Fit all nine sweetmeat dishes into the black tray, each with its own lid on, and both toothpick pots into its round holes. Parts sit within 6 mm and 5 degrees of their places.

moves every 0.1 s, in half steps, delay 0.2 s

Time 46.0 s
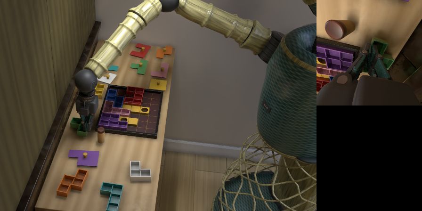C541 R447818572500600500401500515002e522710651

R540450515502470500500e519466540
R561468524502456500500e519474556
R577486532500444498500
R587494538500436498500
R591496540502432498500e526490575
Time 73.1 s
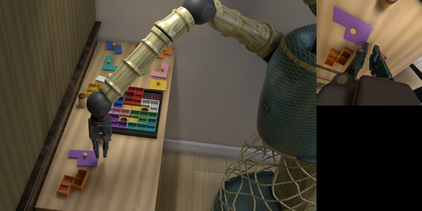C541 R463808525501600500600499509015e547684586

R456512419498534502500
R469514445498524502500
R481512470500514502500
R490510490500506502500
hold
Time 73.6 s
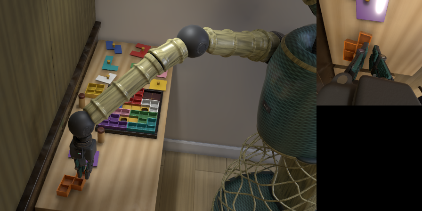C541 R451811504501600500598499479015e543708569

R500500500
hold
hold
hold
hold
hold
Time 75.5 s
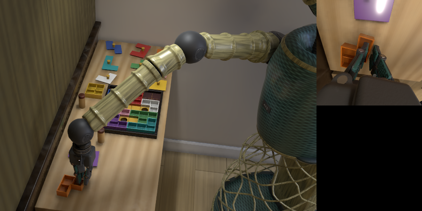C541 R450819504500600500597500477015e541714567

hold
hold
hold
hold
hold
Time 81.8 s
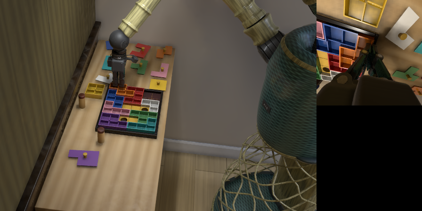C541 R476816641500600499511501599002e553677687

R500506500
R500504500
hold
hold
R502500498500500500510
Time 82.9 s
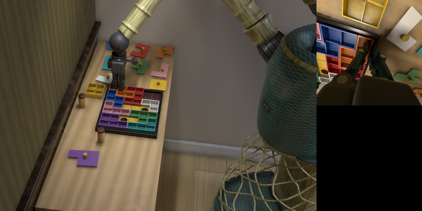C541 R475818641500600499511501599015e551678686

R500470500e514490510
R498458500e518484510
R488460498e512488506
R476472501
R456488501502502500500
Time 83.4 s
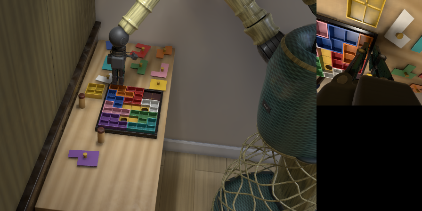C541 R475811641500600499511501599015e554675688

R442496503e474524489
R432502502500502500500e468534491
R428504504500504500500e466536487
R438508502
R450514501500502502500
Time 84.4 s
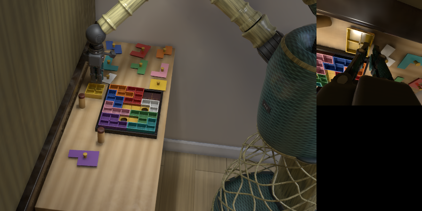C541 R450812644500600500514500599015e543687683

hold
R500508500
R498518502500498500500
R498526504
R498528504500498500500
R500524502500498500500
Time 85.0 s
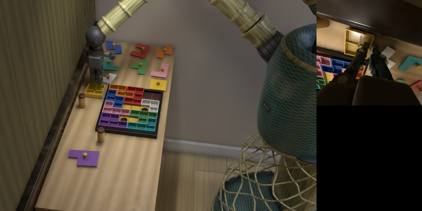C541 R450815644500600500513500599015e542688682

R502516498
R502508498
hold
R500500500
R500500500500500500485
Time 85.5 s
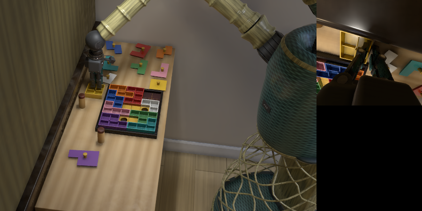C541 R450820644500600500512500599015e540691682

hold
hold
hold
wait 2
R502490498
R502482498
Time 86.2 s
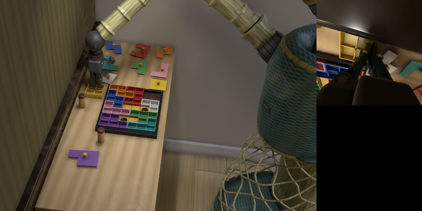C541 R450821644500600500512500599002e540691682

R502464500e512488510
R506452500e518480514
R522448497e526468515
R542452495
R570466494
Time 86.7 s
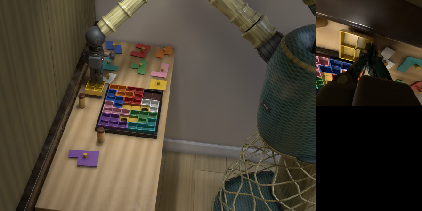C541 R450815644500600500512500599002e542688683

R594484492
R612494491e555452523
R620498491e557452523
R624498491e556452517
R622498489e554452509
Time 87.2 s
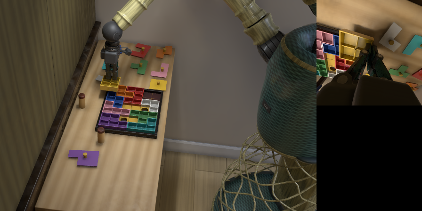C541 R471807642499600500512500599002e555675688

R622500489e552454505
R618502491e550458499
R602506491e540466495
R580510492e526476491
R550512495e512488492
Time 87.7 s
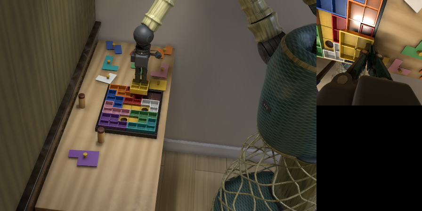C541 R504807639499600499512501599002e570661689

R526510497e502496496
R510506498500498500500e498500500
hold
R500500500500500500500
R500498500
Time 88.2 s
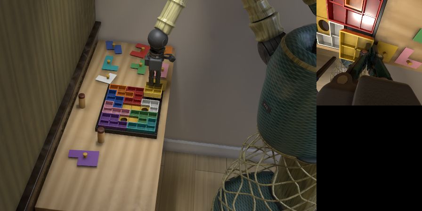C541 R517809637500600499512501599002e574657687

hold
hold
R500500498
R498502498
R496506498
R498508498
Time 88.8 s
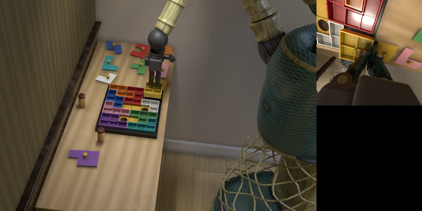C541 R517810637500600500511500599002e574657687

R500508498
R500508498
R500508498
R496508496
R496508496
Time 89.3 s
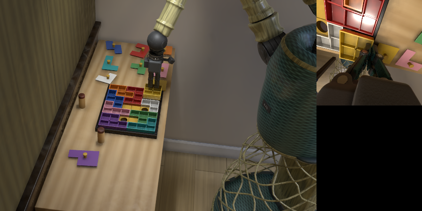C541 R516812637500600499511500599002e571658686

R498508498
R500508500
R500508500
R500508498
R502508498
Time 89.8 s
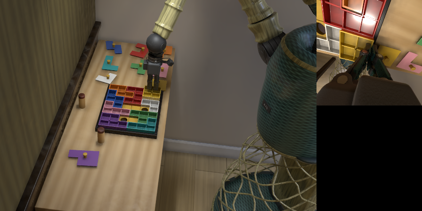C541 R515814637500600500511500599002e569659684

R502508500
R502508500
R500508500e494508502
hold
R500502500
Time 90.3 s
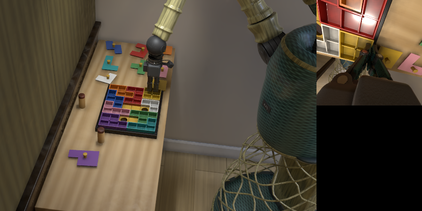C541 R515817636500600500511500599002e567660683

hold
hold
R502500498502500500510
R502500498502500500509
hold
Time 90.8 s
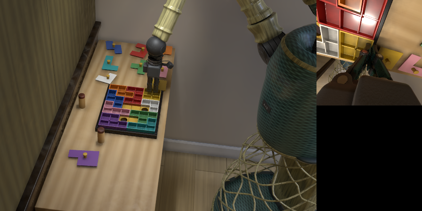C541 R515818637500600499511501599002e567661683

R500500500
hold
R500494500
R500486500
R502474500
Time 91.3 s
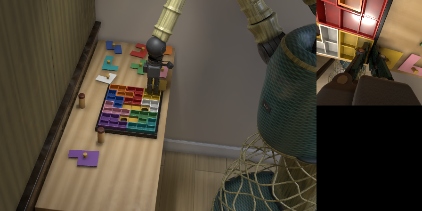C541 R515818637500600500511500599015e566661682

R502460500
R504462506
R506474514e525498533
R511488526e523502537
R515498540498500500512e525500533
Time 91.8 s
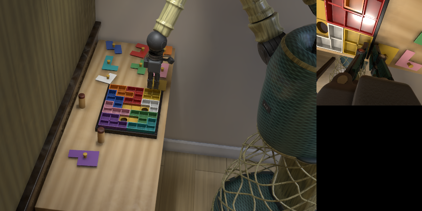C541 R516811637500600500511500599015e572658685

R519502546e527500531
R519502546e527502531
R517508542e519502526
R513512536e510504518
R511514524e502504508
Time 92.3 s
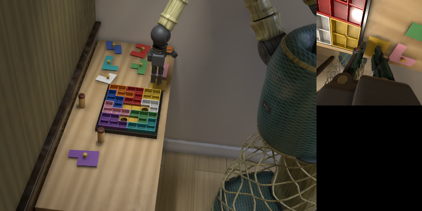C541 R520810647500600499511501599027e580658695

R506512512e496504500
R502508504e494502496
Re496500496
hold
hold
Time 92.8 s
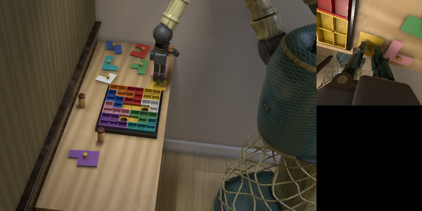C541 R522813653500600499511501599027e581659698

R502508500
R500518500
R498526500502502498500
R500530498
R500526498e478512493
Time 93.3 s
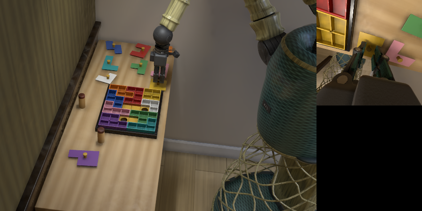C541 R522815653500600499511501599027e579659697

R500516500
R500508500
hold
R500500498
R502500500500500500473
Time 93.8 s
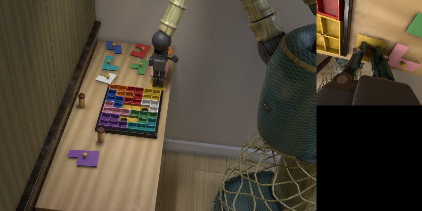C541 R522821653501600500512500599027e573662694

hold
hold
hold
hold
hold
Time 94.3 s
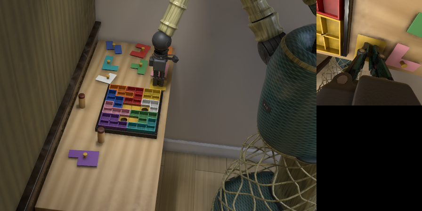C541 R522821653501600500512500599012e573662694

R500492498
R500482498
R500466496
R500452492
R493448474e528484505
R487454452e510488490
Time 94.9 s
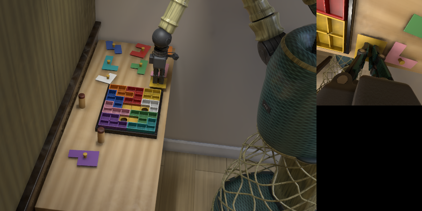C541 R522816653501600500512500599011e576660695

R480472428500500500500e483490464
R476490415e463496445
R476504417e454502441
R480510428498498502500e459504449
R487512452
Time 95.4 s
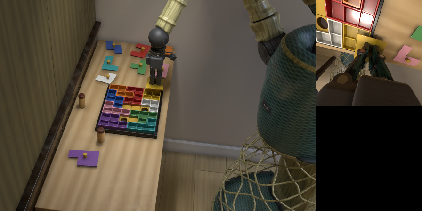C541 R518808638501600501512499599011e576657688

R495510476
R498506490
hold
hold
hold
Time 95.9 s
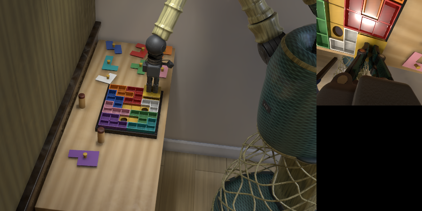C541 R514810627500600500511500599011e568658679

R502502500
R502508498
R502508498
R500508500
R502508500
R502508500
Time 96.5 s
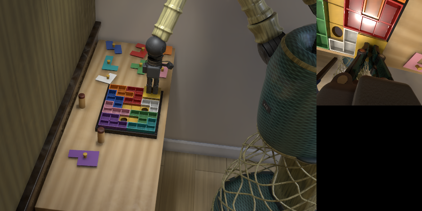C541 R514812627500600500511500599011e567658678

R502506500
R502506500
hold
hold
R500502500500500500515
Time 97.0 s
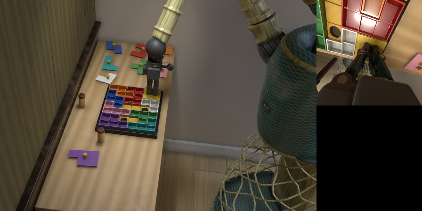C541 R515814627500600500511500599011e566658677

hold
hold
R500502498
hold
R500496498
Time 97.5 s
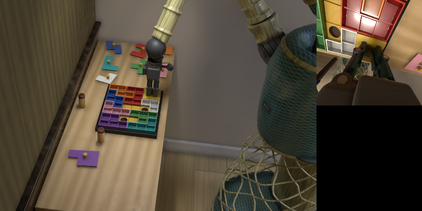C541 R515814627500600500511500599026e566659677

R500486498
R500472500
R496462504500502500500e525494525
R480468513500504500500
R461482523500506500500
R437494538500508500500
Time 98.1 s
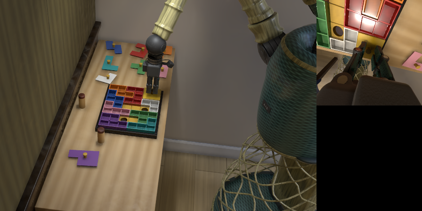C541 R514809628500600500512500599027e570657680

R421498548500510500500e479532533
R411498552500512500500e475536533
R407500554500514500500e473538525
R405500554500514500500e470538519
R407500554500512502500e470538515
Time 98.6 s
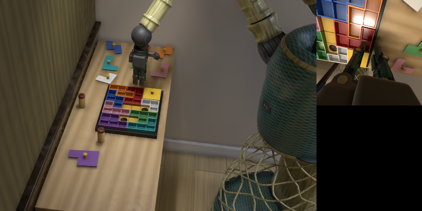C541 R497806639501600499520500598027e567664688

R407506556502512502500e466540511
R411512552502512502500e462544507
R423520544500512502500
R439524536500510502500
R461522523
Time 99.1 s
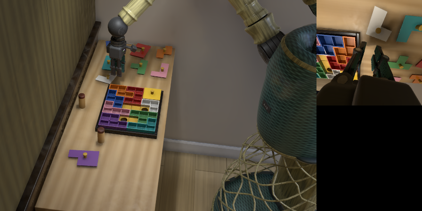C541 R471808655501600500532500595027e558675693

R480516509
R494508502
hold
R502500498
hold
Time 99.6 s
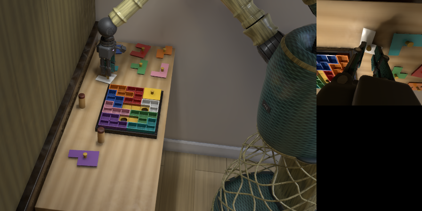C541 R462813661500600500536500593027e552682693

R502500498500502500500
hold
hold
R500508498
R500518498
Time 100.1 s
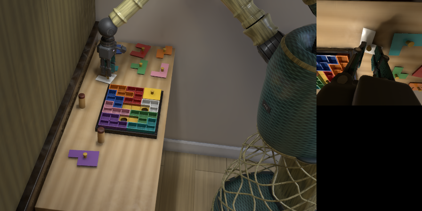C541 R462814661500600500537500593027e552682693

R500526498
R500528498
R500524498
R502516498
R502508498
